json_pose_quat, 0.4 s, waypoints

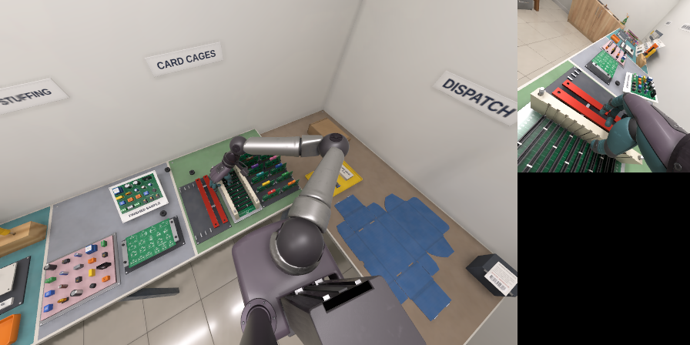R 440 153 104, -1 1 -100, -16 99 1, 41, tips 15 15 126, 22 82 128, 5 59 116, -10 41 66, -21 39 59. Base. Camera 9 129 824, 52 -19 -84, -34 -94 0
{"arm": {"position": [0.440, 0.153, 0.104], "rotation": [0.004, 0.079, -0.997, -0.006], "gripper": 0.041, "thumb": [0.015, 0.015, 0.126], "index": [0.022, 0.082, 0.128], "middle": [0.005, 0.059, 0.116], "ring": [-0.010, 0.041, 0.066], "little": [-0.021, 0.039, 0.059]}, "base": [0.000, 0.000, 0.000]}

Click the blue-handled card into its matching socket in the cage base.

{"arm": {"gripper": 0.072, "thumb": [0.015, -0.012, 0.123], "index": [0.016, 0.105, 0.124], "middle": [0.006, 0.043, 0.075], "ring": [-0.010, 0.041, 0.065], "little": [-0.021, 0.040, 0.059]}}
